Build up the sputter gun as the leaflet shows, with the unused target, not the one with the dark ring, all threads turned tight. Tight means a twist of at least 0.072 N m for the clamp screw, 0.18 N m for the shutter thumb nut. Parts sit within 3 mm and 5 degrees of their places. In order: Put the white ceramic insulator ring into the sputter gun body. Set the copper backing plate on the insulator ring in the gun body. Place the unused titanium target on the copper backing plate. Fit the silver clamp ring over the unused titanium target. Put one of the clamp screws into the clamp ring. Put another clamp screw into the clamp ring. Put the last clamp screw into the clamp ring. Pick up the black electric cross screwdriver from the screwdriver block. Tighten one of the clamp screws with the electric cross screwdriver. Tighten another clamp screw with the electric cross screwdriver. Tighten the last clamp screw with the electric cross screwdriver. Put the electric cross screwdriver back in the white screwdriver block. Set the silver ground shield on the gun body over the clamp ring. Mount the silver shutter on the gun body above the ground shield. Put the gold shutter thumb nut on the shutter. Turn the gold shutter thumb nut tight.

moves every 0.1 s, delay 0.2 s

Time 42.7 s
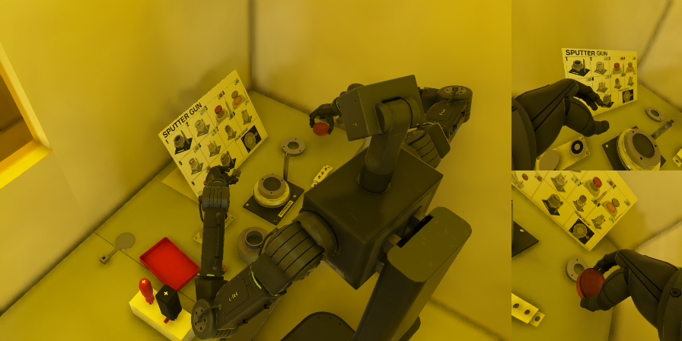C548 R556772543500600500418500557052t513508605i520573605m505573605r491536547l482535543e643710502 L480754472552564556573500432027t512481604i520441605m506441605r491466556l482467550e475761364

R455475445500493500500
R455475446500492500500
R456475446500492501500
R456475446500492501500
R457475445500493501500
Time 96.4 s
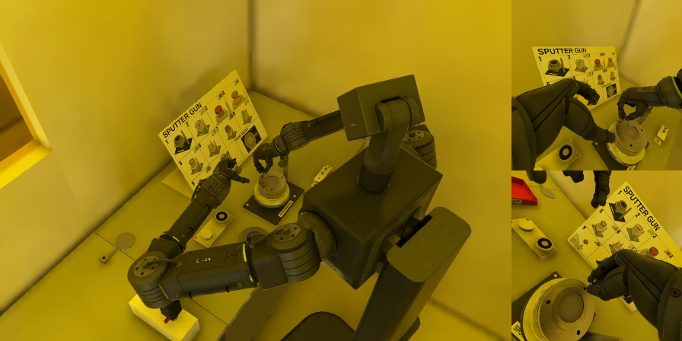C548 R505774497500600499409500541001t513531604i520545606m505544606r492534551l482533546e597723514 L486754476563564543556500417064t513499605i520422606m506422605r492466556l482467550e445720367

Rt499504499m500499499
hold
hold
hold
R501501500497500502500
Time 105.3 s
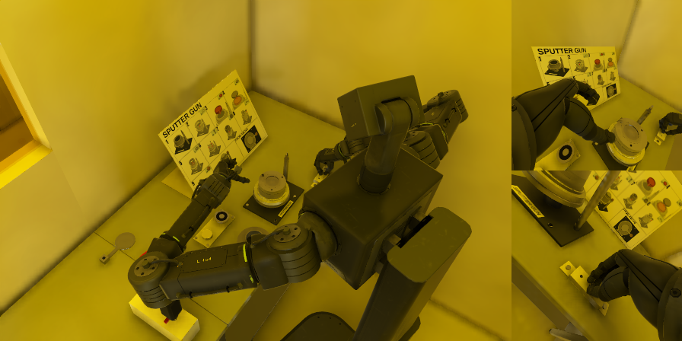C548 R560804521500600500409500541003t513529605i520544605m505546605r492534556l482533550e640715503 L487754476563564543556500417064t513499605i520422606m506422605r492466556l482467550e445720367

R500483499i500497499r500500498l500500498
R500478499i500496499
R501480499t499504499
R500486498
hold
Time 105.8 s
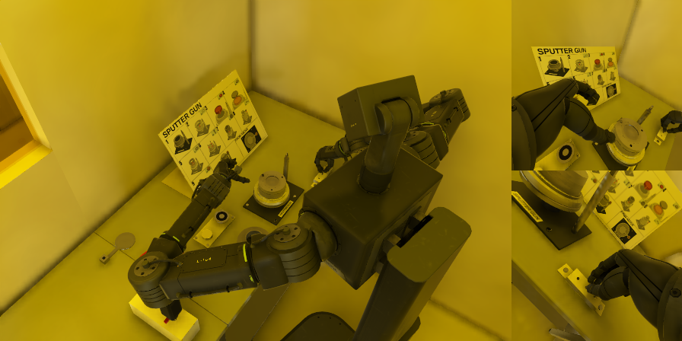C548 R560800521500600500409500541002t513531604i520545605m505546606r492534552l482533547e642713502 L487754476563564543556500417064t513499605i520422606m506422605r492466556l482467550e445720367

R500497499
hold
Ri499499499r500501499
hold
hold
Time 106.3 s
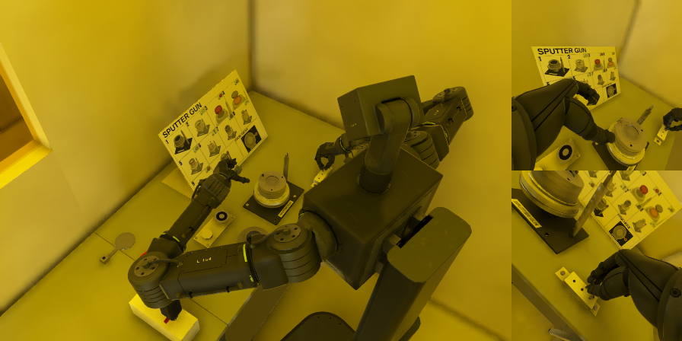C548 R560797521500600500409500541002t512531605i520544605m505546606r492534552l482533546e643711502 L486754476563564543556500417064t513499605i520422606m506422605r492466556l482467550e445720367

R500487499500496500500
R500473498500492500500
R498456497500487500500
R493447493500483500500
R481450483500480500500
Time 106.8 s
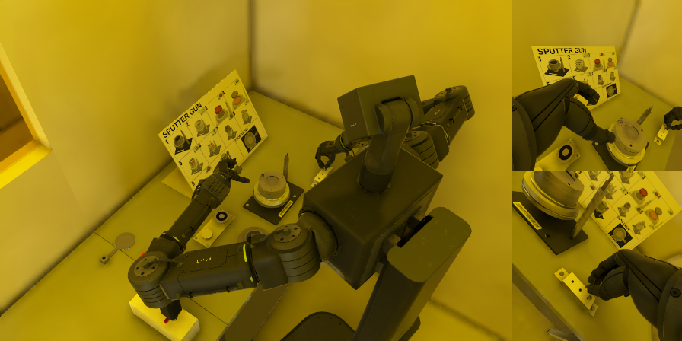C548 R560795521500600500408500539002t512531605i520544605m505546606r492535551l482533546e644709502 L487754476563564543556500417064t513499605i520422606m506422605r492466556l482467550e445720367

R468458473500479500500
R458471464500479500500
R452479460500480501500
R450484458499481501500
R449486457499481501500e455512524
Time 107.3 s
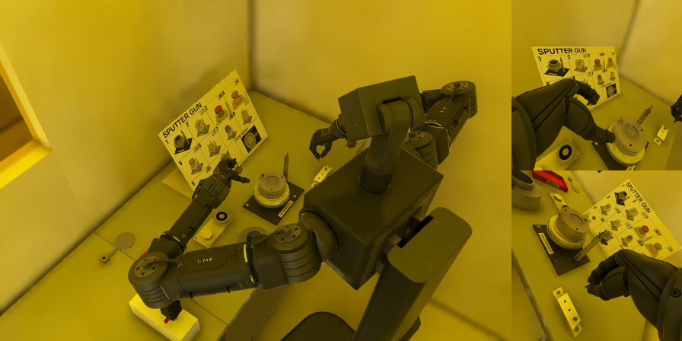C548 R552776514500600500401500512002t512531605i520544605m505546606r492535551l482533546e644706502 L487754476563564543556500417064t513499605i520422606m506422605r492466556l482467550e445720367

R449486457500481500500
R449486457500481500500
R449486457500481501500
R450488458500481501500
R456498463500482501500
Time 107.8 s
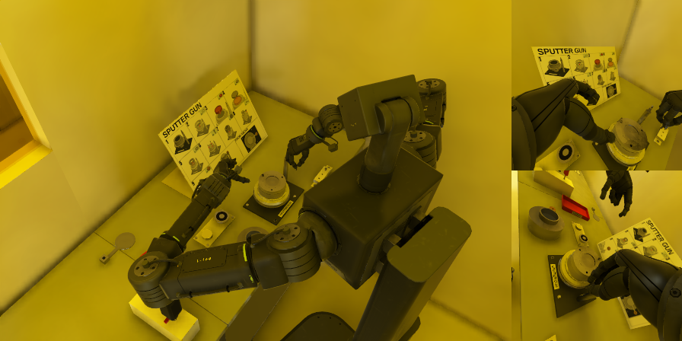C548 R530770497500600500401500485002t512531605i520544605m505546606r492535551l482533546e625711512 L487754476563564543556500417064t513499605i520422606m506422605r492466556l482467550e445720367

R464509469500483501500
R478518480500487501500
R490521489500491501500e481508500
R498517496e492506499
hold
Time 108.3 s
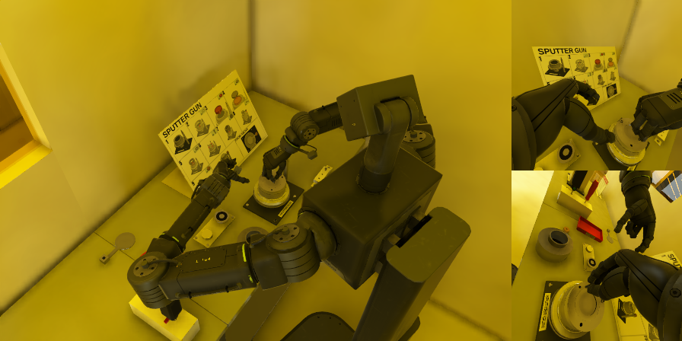C548 R513770483500600500408499460002t512531605i520544605m505546606r492535551l482533546e604716516 L486754476563564543556500417064t513499605i520422606m506422605r492466556l482467550e445720367

R501503500500499500500
R501500500
hold
hold
hold
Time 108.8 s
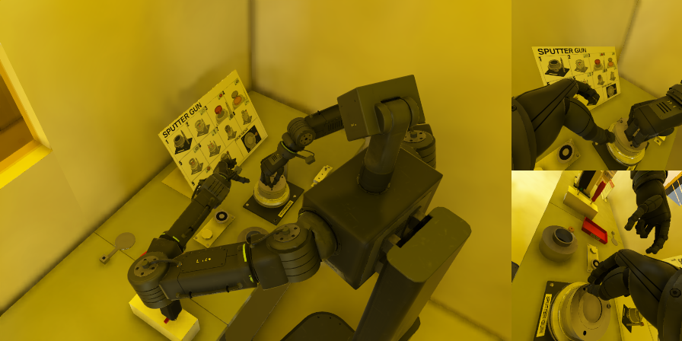C548 R512774482499600500410499456002t512531605i520544605m505546606r492535551l482533546e602718515 L486754476563564543556500417064t513499605i520422606m506422605r492466556l482467550e445720367

R501501500
R501503501501500501500
R501505501
R501505500
R501505499
R500505499
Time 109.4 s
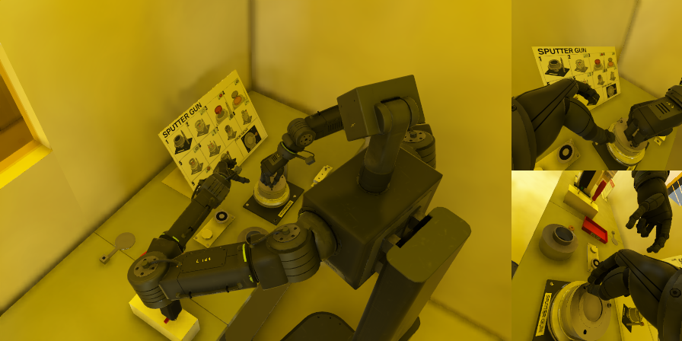C548 R512776483499600500410499456002t512531605i520544605m505546606r492535551l482533546e603718515 L486754476563564543556500417064t513499605i520422606m506422605r492466556l482467550e445720367

hold
hold
R501500499
Rt500505498i500499500m500496498
hold
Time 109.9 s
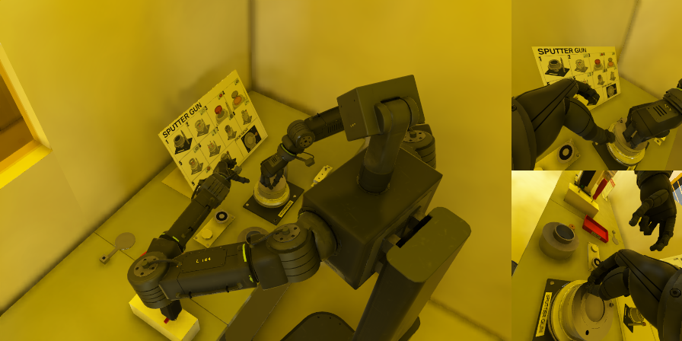C548 R512777483499600500410499456002t512531605i520544605m505546606r492535551l482533546e603719515 L486754476563564543556500417064t513499605i520422606m506422605r492466556l482467550e445720367

hold
hold
R501502499
R501505499
R500507499
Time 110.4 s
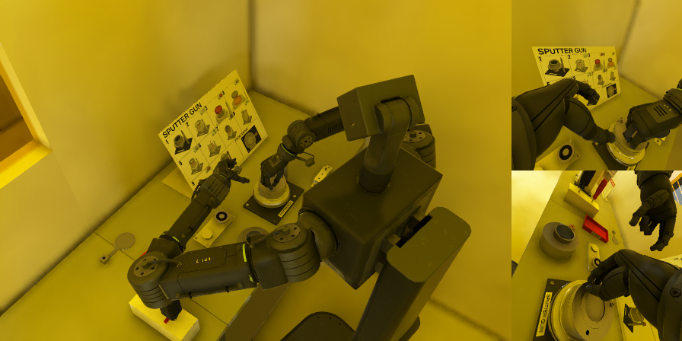C548 R512777483499600500410499456002t512531604i520545606m506545605r492535551l482533546e603719515 L486754476563564543556500417064t513499605i520422606m506422605r492466556l482467550e445720367

R500507499t500503499m500498499
Rt500501500i500499500m500499500
Rt500499500i500501500m500501500
Rt500499500i500502500m500501500
Rt500498500i500503500m500502500
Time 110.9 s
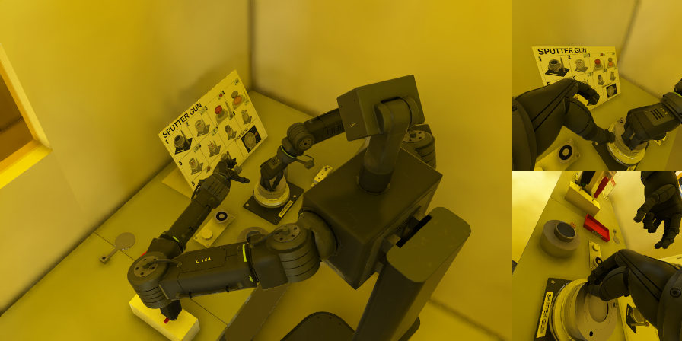C548 R512780483499600500410499456003t512530604i520545606m506546606r492535551l482533546e602720515 L486754476563564543556500417064t513499605i520422606m506422605r492466556l482467550e445720367

Rt500498500i500503500m500503500
Rt500495500i500507500m500507500r500500501l500500501
Rt500496500r500500502
Rt500498500r500499503l500499502
Rl500499502
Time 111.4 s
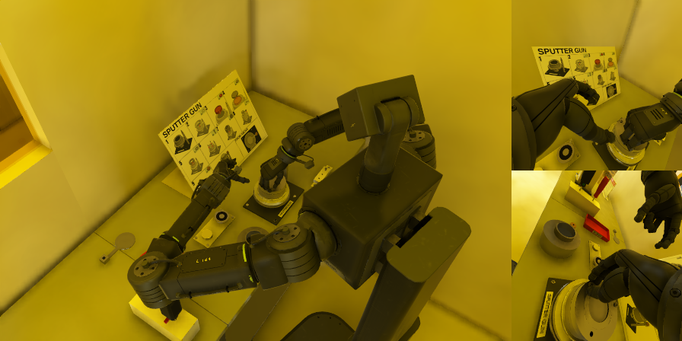C548 R512780482499600500410499456012t512527604i520551606m506551605r492535551l482533547e602720515 L486754476563564543556500417064t513499605i520422606m506422605r492466556l482467550e445720367

Rr500499502l500500501
Rr500500502l500500501
Rl500500501
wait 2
R501487499
R502472500t500498500i500502500m500502500
R505456503
R511450508
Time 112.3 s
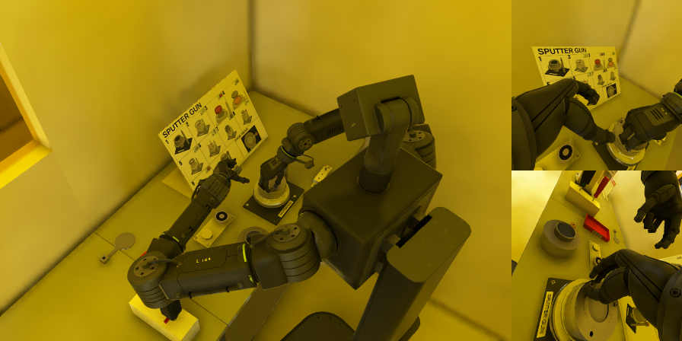C548 R512779482499600500410499456016t512525604i520554606m506554606r492534555l482532549e602720515 L486754476563564543556500417064t513499605i520422606m506422605r492466556l482467550e445720367

R525464519
R538484530499500499500
R548503538
R552511542e550489488
R553514543
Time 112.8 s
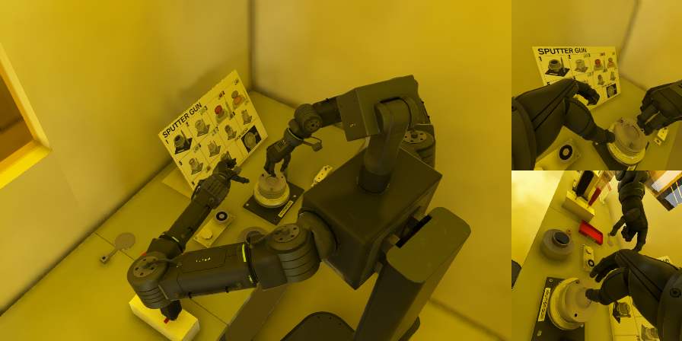C548 R518764488498600501410499456020t512524604i520556606m506556606r492534555l482532549e611712516 L486754476563564543556500417064t513499605i520422606m506422605r492466556l482467550e445720367

R552513543
R552513542
R552513542
R552513542
R551515541
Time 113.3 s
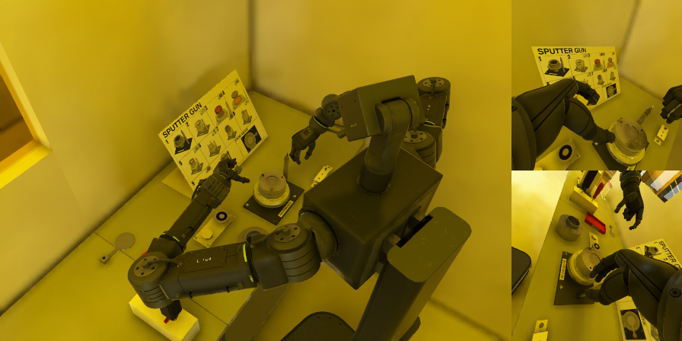C548 R540769506499600500410499456020t512524604i520556606m506556606r492534555l482532549e632708509 L487754476563564543556500417064t513499605i520422606m506422605r492466556l482467550e445720367

R547523538
R541533533500500499500
R528544522
R516551512
R506547503501500499500
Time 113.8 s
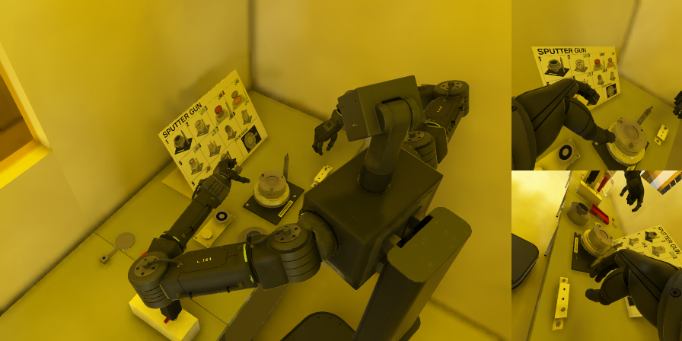C548 R560777523499600499410499456020t512524604i520556606m506556606r492534555l482532549e641707504 L487754476563564543556500417064t513499605i520422606m506422605r492466556l482467550e445720367

R502537500
R500521498
hold
hold
hold
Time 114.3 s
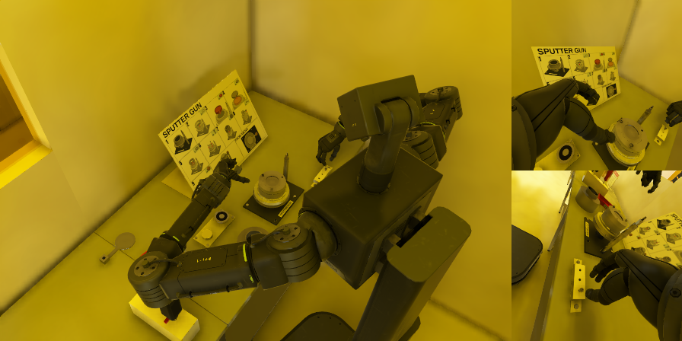C548 R564795526500600499410499456020t512524604i520556606m506556606r492534555l482532549e637713505 L486754476563564543556500417064t513499605i520422606m506422605r492466556l482467550e445720367

hold
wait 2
R500507499e493501504
R500515500e491505504
R500519500
R501518500
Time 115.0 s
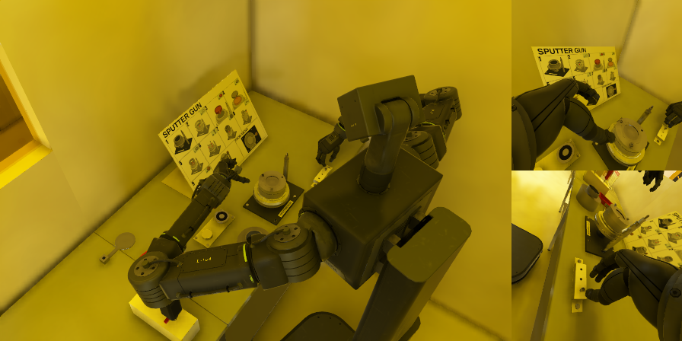C548 R564796526500600500410500456020t512524604i520556606m506556606r492534555l482532549e637713505 L487754476563564543556500417064t513499605i520422606m506422605r492466556l482467550e445720367

R500515499
R500512499
R500508498
hold
hold
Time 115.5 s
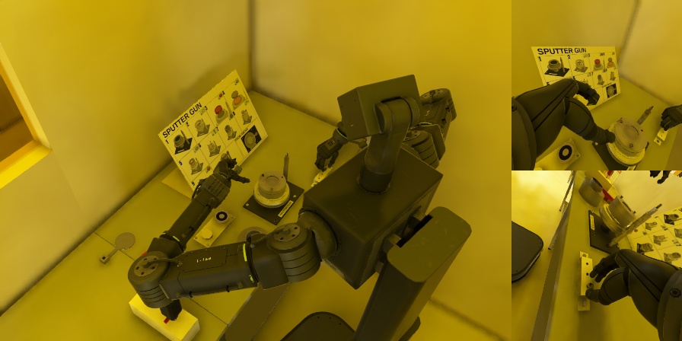C548 R564803526500600500410500456020t512524604i520556606m506556606r492534555l482532549e634716506 L487754476563564543556500417064t513499605i520422606m506422605r492466556l482467550e445720367

Rt501503500i500495500m500496500
Rt501505500i500493500m500494500
Ri499493500
Rt500505500i499493499m500494499
Rt500504500i500493499m500494499
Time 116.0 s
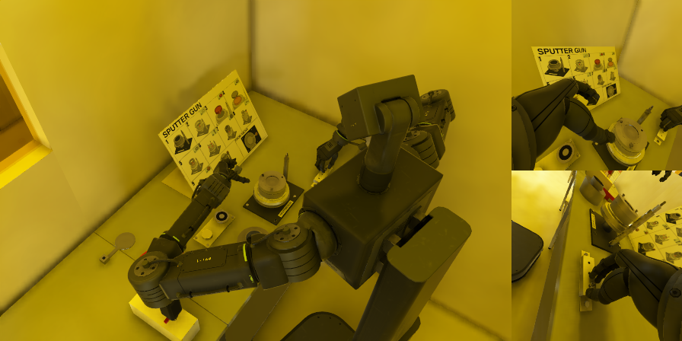C548 R564804526500600500410500456014t513526604i521552606m506553606r492534555l482532549e633717506 L487754476563564543556500417064t513499605i520422606m506422605r492466556l482467550e445720367

Rt500504500i500494500m500494500
Rt500501500i500495500m499495500
Rt500504499i499499499m499499499
R501499499t500506498i499499498r499500498l501501499
R501491499t500509498i499498499m500497499l501501498
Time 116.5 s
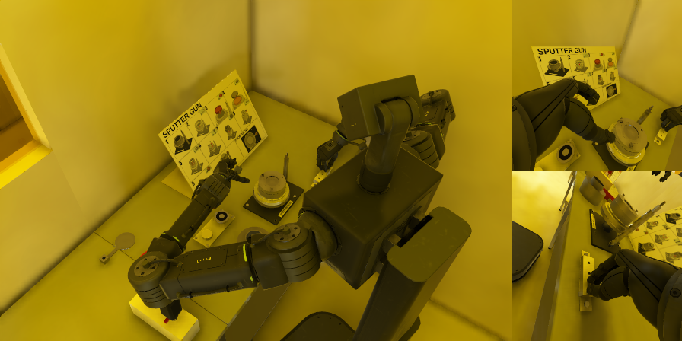C548 R564804526500600500410500456003t513529605i520544606m506546606r492534555l482532549e634717506 L487754476563564543556500417064t513499605i520422606m506422605r492466556l482467550e445720367

R500483499m500496499r500500497
R500478499t501506499l500500498
R500480499
R500486499i499496498r500501498
hold
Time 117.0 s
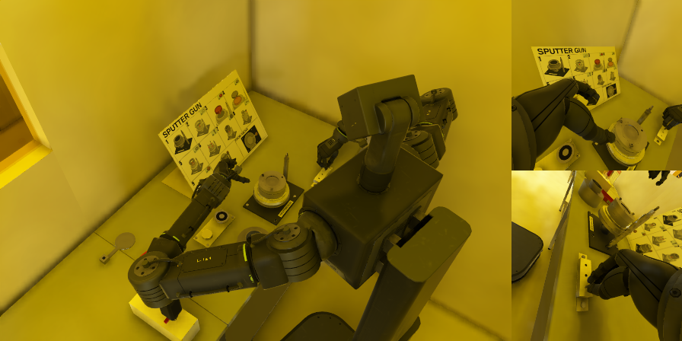C548 R564800526500600500410500456001t513532605i520544606m505546606r492534553l482533547e635715506 L487754476563564543556500417064t513499605i520422606m506422605r492466556l482467550e445720367

R500497499
Rt499506498i500498500
hold
hold
hold
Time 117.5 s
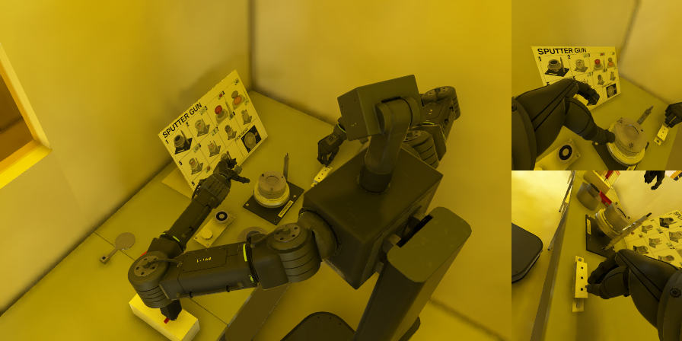C548 R564797526500600500410500456001t513531605i520543605m505546606r492535551l482533547e636713506 L487754476563564543556500417064t513499605i520422606m506422605r492466556l482467550e445720367

R500486499
R500472499
R497454497
R492446493
R479448484
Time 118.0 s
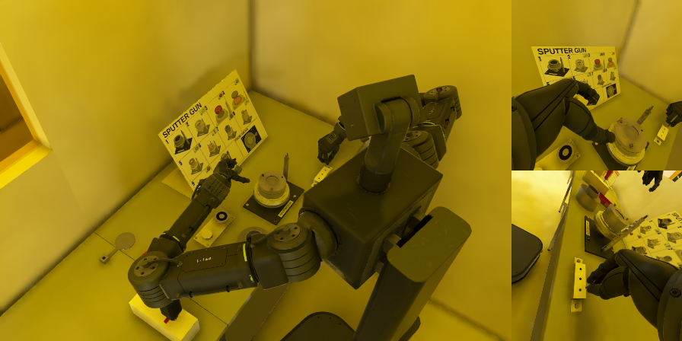C548 R564794526500600500410500456000t513532605i520543606m505546606r492535551l482533547e637712505 L487754476563564543556500417064t513499605i520422606m506422605r492466556l482467550e445720367

R466458474
R455470466
R449478462e475502515
R447482461
R446483460
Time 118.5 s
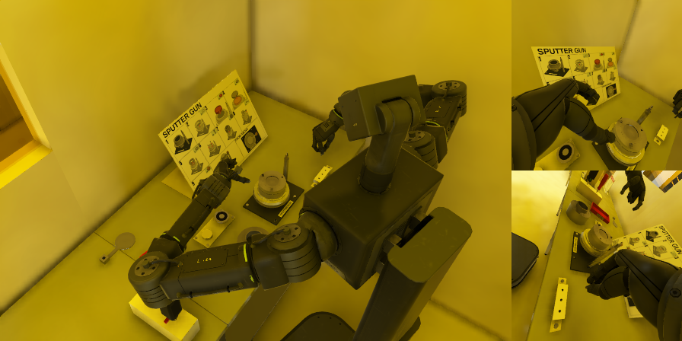C548 R554775520500600500410500456000t513532605i520543606m505546606r492535551l482533547e639707505 L487754476563564543556500417064t513499605i520422606m506422605r492466556l482467550e445720367

R447483460
R448486460
R453495464
R460506470
R474517480i499497499m500496498
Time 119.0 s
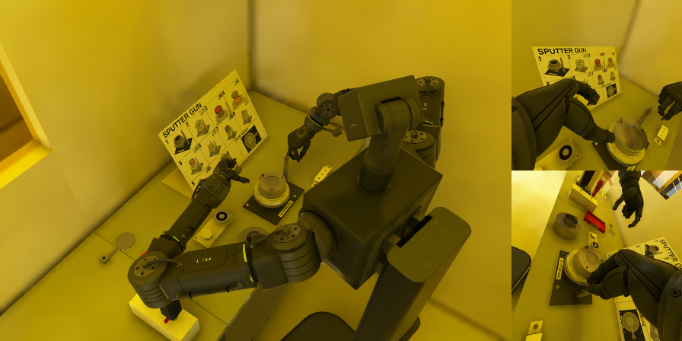C548 R532768504500600500410500456000t513532605i520543606m505546606r492535551l482533547e624710512 L486754476563564543556500417064t513499605i520422606m506422605r492466556l482467550e445720367

R488521489
R498517496
hold
hold
hold
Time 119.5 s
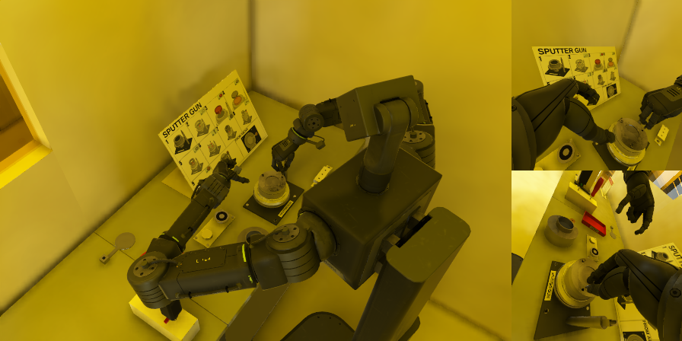C548 R521773496500600500410500456000t512531605i520543606m505546606r492535551l482533547e614714515 L486754476563564543556500417064t513499605i520422606m506422605r492466556l482467550e445720367

hold
hold
hold
R501501500498500502500
R501502500496500503500
R501504501496500504500
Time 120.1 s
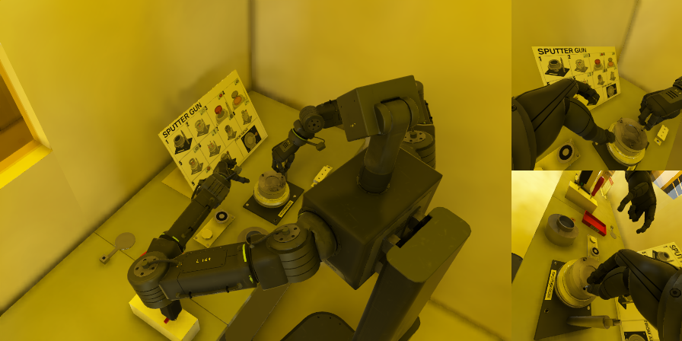C548 R521774496500600500410500456000t512531605i520543606m505546606r492535551l482533547e614715515 L486754476563564543556500417064t513499605i520422606m506422605r492466556l482467550e445720367

R501504500
R501505500e499500500
R500505499
Rt501505499
hold
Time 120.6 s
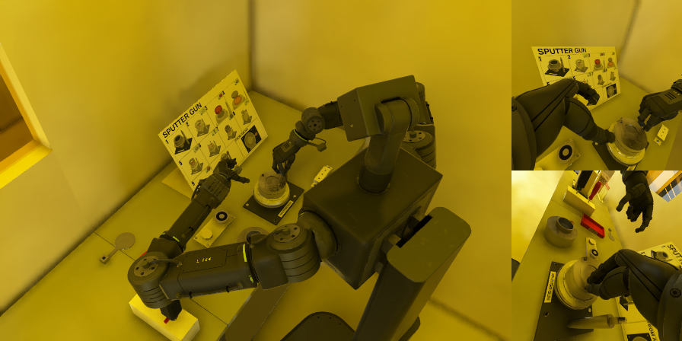C548 R521776496496600495410495456000t512531605i520543606m505546606r492535551l482533547e615716514 L486754476563564543556500417064t513499605i520422606m506422605r492466556l482467550e445720367

R501500499
hold
hold
hold
hold
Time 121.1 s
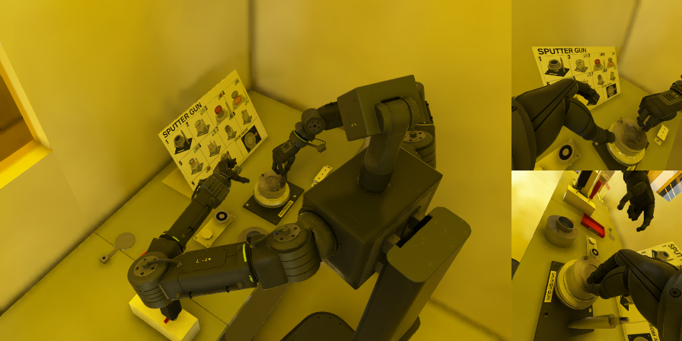C548 R521777496496600496410495456000t513531605i520542606m505545606r492535551l482533547e615715514 L486754476563564543556500417064t513499605i520422606m506422605r492466556l482467550e445720367

R501502499
R501505499
R501507499
R501507499t499504499m500497499
R500505499t500501500i500499500m500499500
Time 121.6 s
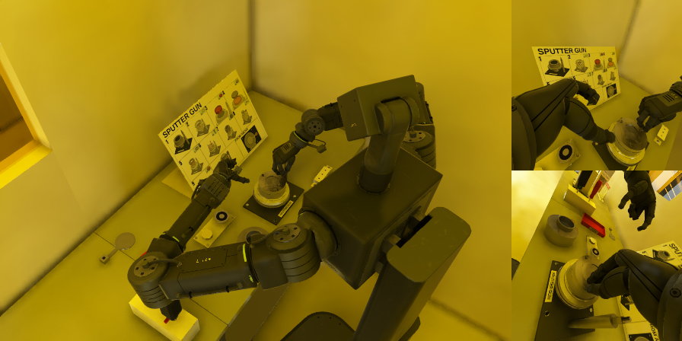C548 R522778496496600496410495456000t513531605i520542606m505545606r492535551l482533547e615716514 L486754476563564543556500417064t513499605i520422606m506422605r492466556l482467550e445720367

Rt500499500i500501500m500501500
Rt500499500i500502500m500501500
Rt500498499i500503500m500502499
Rt500497500i501506501m500502500
Rt500495499i500509500m500506499r500500501l500500501
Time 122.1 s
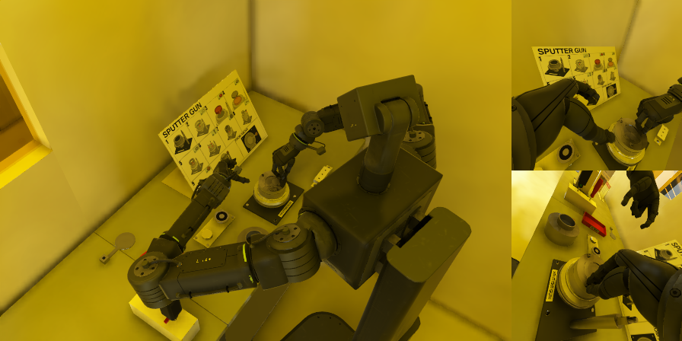C548 R521780496496600496410495456003t513530605i520542606m506547606r492535551l482533547e614717514 L486754476563564543556500417064t513499605i520422606m506422605r492466556l482467550e445720367

Rt500495500i501514499m500508500r500500502
Rt500497500i500512498m500505500r500499503
Ri500506499l500499502
Ri499500500m500499500r500499502
Rt500501500r500500502l500500501
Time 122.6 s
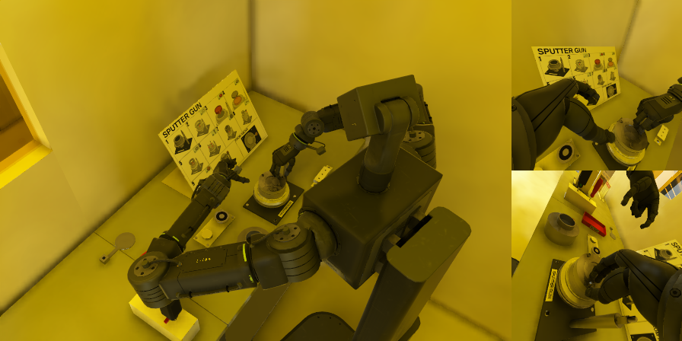C548 R521780496496600496410495456018t513524605i520556605m506555606r492534553l482533548e614717514 L486754476563564543556500417064t513499605i520422606m506422605r492466556l482467550e445720367

Rl501500501
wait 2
R501487499500500501500 L490498491500498500500t500503500i500497500m500498500
R501474499501500503500 L479497481500497500500
R502458500503500508500 L466495468500496500500
R504451502506500514500 L459494459500496500500
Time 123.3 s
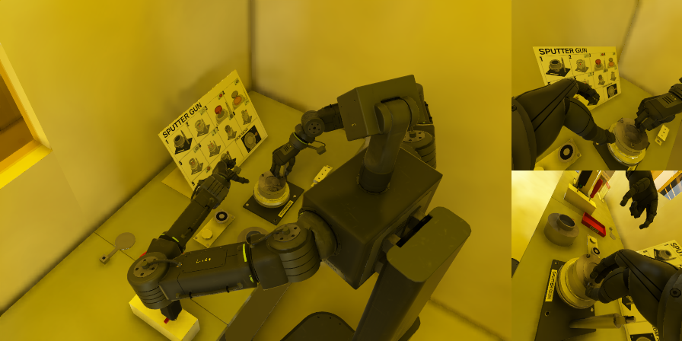C548 R521778496496600495410494456016t513525605i520554605m506554605r492534555l483532550e614717514 L485754475563564544557500418067t512501605i520421606m506421605r492466556l482467550e445720367

R506452512507500518500 L456493452500495500500
R509458525508500520500 L456494448500494500500
R510465538508500521500 L459494446500494500500
R512470547509500521500 L461494444500494500500
R512473551509500521500 L464493442500495500500
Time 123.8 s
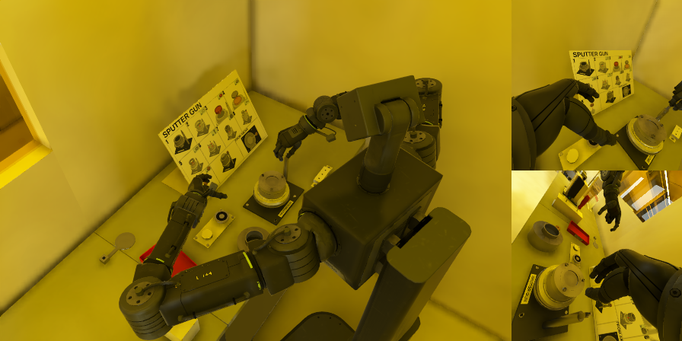C548 R523760501475597504413479455016t513525605i519554605m506554605r492534555l483532550e625711512 L468752457559564548563500422070t512502605i520420606m506420605r492466556l482467550e446710347

R512474552509500521500 L467494440500495500500
R512475550509500521500 L471493438500495500500
R511477547509500520500 L473494437500494500500
R510482539507500516500e505504496 L476493436500494500500e541488456
R507486529505500512500e503502498 L479494434500495500500
